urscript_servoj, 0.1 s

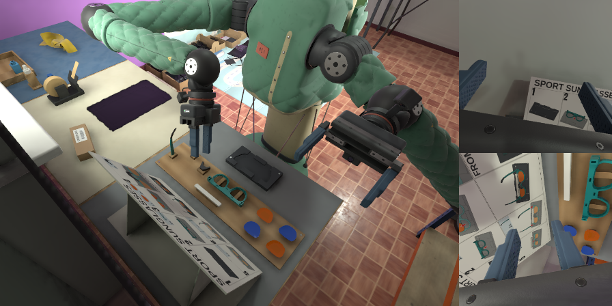R joints 93 21 -83 119 69 -75 -2, 641 181 193, 39 40 -83, -87 -12 -47, 38. L joints 6 68 27 139 42 -62 -138, 625 496 393, 100 2 -9, 2 -100 0, 110. Torso joints 463. Camera 923 553 719, -48 -45 -75, -73 69 5
servoj([1.6313, 0.3698, -1.4519, 2.0754, 1.2010, -1.3035, -0.0353]) # right
rq_move(167) # right
servoj([0.1019, 1.1951, 0.4767, 2.4179, 0.7339, -1.0862, -2.4092]) # left
rq_move(0) # left
set_torso([0.463])

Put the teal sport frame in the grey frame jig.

servoj([1.6894, 0.3118, -1.5452, 2.0782, 1.1703, -1.3176, -0.2944]) # right
